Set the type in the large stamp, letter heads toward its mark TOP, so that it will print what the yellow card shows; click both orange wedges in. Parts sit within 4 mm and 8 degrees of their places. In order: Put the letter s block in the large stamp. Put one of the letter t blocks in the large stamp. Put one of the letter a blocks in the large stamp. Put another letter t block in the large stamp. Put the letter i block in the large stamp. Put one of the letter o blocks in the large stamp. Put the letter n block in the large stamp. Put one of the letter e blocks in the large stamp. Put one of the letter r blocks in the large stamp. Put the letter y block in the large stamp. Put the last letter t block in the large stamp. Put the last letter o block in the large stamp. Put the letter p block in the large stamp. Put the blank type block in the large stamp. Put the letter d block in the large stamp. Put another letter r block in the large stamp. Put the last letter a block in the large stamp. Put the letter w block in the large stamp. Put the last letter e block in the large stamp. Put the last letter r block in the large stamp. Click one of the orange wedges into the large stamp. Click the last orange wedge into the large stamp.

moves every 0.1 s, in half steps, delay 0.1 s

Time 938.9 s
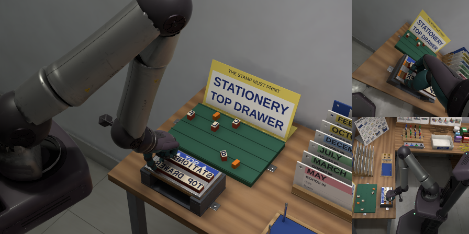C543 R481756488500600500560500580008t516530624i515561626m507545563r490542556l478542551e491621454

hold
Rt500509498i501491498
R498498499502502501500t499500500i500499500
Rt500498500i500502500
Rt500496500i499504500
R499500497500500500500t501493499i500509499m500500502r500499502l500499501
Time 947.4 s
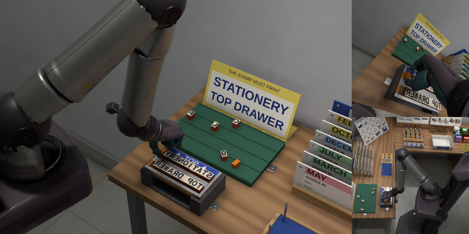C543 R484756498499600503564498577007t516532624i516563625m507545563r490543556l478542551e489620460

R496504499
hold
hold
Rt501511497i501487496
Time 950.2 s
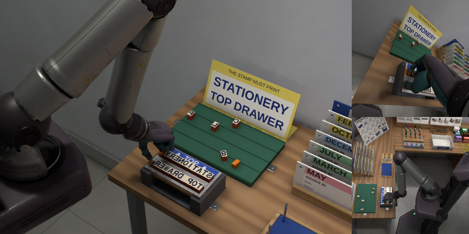C543 R480755496502600502578497563017t515524624i516567624m506544574r490540566l479539560e485621469

R496512492i498505502
R496500492
R498492493494500505500i498505502
R503486497495496503500i499505502
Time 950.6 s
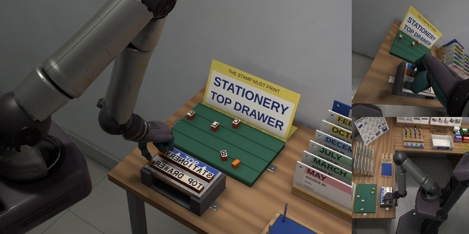C543 R479755496501600502578498563018t515523624i515569625m506544574r490540566l479539560e485621469

R515484507497480501500e495474471
R522488515499464502500i500499500e505480458
R524496516500460500500i501497499e514490456
R521506513500466500500i501497499
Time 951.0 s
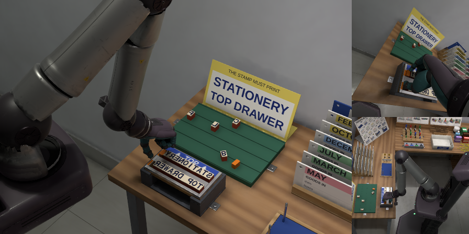C543 R481753497500600500572500570020t515523624i514573627m506544574r490540566l479539560e484617465

R513514506
R505518504500490500500
R500518500
R500514500
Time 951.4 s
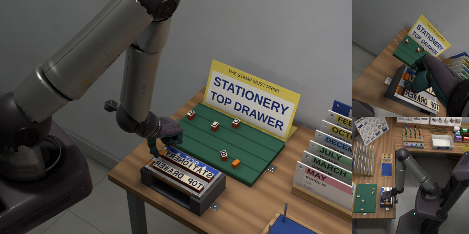C543 R484755499500600500561500579019t515523624i515570626m506544574r490540566l479539560e486618462

hold
hold
hold
R499500497
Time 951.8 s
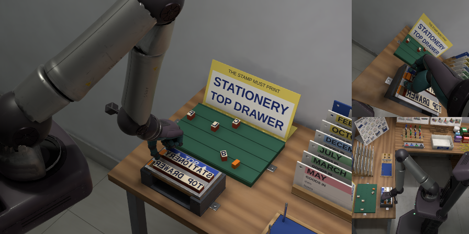C543 R484757499500600500560500580019t515523624i515570626m506544574r490540566l479539560e488620462

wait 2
Rt500503501i500494500
hold
Rt500504500i500494499
Rt500506500i500494500
Rt500506500i500499500
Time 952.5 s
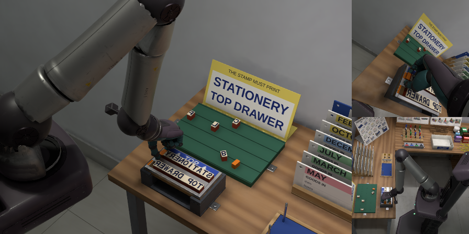C543 R484757499500600500560500580014t515526625i515566626m506544574r490540566l479539560e488620462

hold
Rt500501499i500496499
Rt500505498i501490498m500500499r500500499l500500499
Rt501508498i502487497m500500497r500500497l500500497
Rt501509498
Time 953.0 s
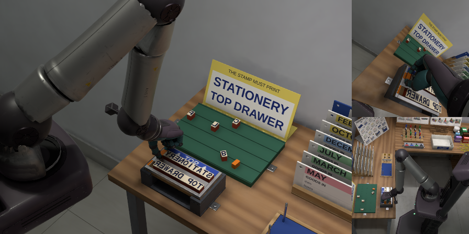C543 R484757499500600500560500580008t515530624i515563626m506544574r490540565l479539559e488620462

R499498497m500500497r500500497l501500497
R499496497i501490497m500500497r500500497l501501498
R499494497m500500497l501501498
Rm500500497r500500497l500500498
